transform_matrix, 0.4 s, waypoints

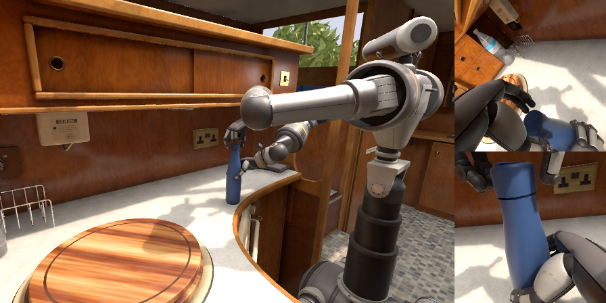R 479 320 998, 20 71 -67, 97 -26 1, 47, tips 13 10 104, 18 67 105, 4 71 105, -11 72 102, -23 67 92. L 478 315 1121, 0 0 -100, -34 -94 0, 46, tips 13 -10 104, 20 -69 105, 5 -69 105, -8 -34 55, -18 -33 50. Camera -211 991 1345, 71 -66 -25, -67 -74 4
right matrix: 0.170 0.965 0.197 0.479 0.649 -0.261 0.715 0.320 0.742 0.006 -0.671 0.998; gripper: 0.047; thumb: 0.013 0.010 0.104; index: 0.018 0.067 0.105; middle: 0.004 0.071 0.105; ring: -0.011 0.072 0.102; little: -0.023 0.067 0.092
left matrix: 0.939 -0.344 0.004 0.478 -0.344 -0.939 -0.003 0.315 0.005 0.001 -1.000 1.121; gripper: 0.046; thumb: 0.013 -0.010 0.104; index: 0.020 -0.069 0.105; middle: 0.005 -0.069 0.105; ring: -0.008 -0.034 0.055; little: -0.018 -0.033 0.050

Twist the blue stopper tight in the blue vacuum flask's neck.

right matrix: 0.172 0.965 0.196 0.479 0.648 -0.261 0.716 0.320 0.742 0.004 -0.670 0.998; gripper: 0.033; thumb: 0.015 0.040 0.097; index: 0.017 0.054 0.103; middle: 0.004 0.061 0.103; ring: -0.010 0.067 0.102; little: -0.023 0.066 0.092
left matrix: 0.938 -0.346 0.000 0.478 -0.346 -0.938 -0.003 0.315 0.001 0.003 -1.000 1.121; gripper: 0.028; thumb: 0.013 -0.020 0.104; index: 0.020 -0.058 0.105; middle: 0.005 -0.058 0.105; ring: -0.008 -0.034 0.054
